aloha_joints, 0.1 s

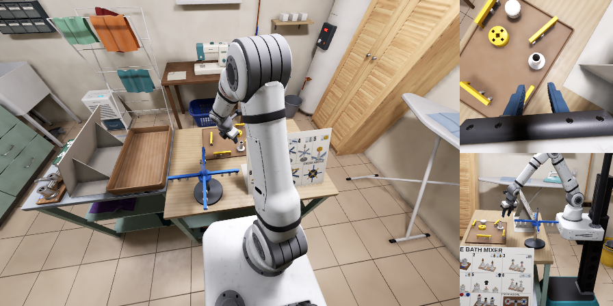R joints -12 28 115 -37 34 -83, 572 32 155, 21 -30 -93, -82 -58 0, 38. Torso joints 530. Base. Head -9 51. Camera -1 138 756, 62 -10 -78, -16 -99 0
[-0.208, 0.491, 2.004, -0.643, 0.591, -1.451, 0.34, 0.530, 0.000, 0.000, 0.000, -0.157, 0.891]

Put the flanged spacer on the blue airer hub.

[-0.170, 0.600, 1.927, -0.730, 0.596, -1.304, 0.34, 0.530, 0.000, 0.000, 0.000, -0.155, 0.891]
